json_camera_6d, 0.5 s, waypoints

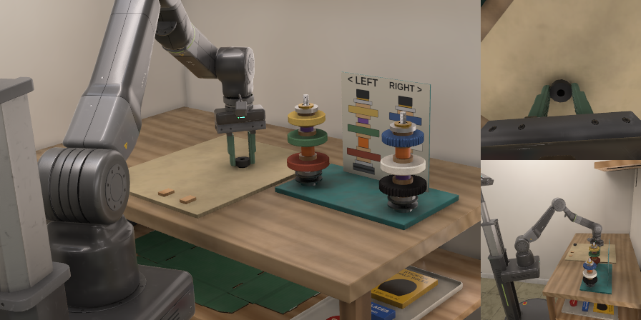R 4 -2 1852, 6 95 32, -99 10 -13, 34. Base. Camera 617, -6 -95 -32
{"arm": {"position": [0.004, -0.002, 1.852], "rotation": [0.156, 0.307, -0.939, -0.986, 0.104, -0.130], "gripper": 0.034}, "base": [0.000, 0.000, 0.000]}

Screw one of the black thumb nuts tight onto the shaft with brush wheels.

{"arm": {"position": [0.083, -0.115, 1.765], "rotation": [0.156, 0.307, -0.939, -0.986, 0.104, -0.130], "gripper": 0.025}, "base": [0.000, 0.000, 0.000]}
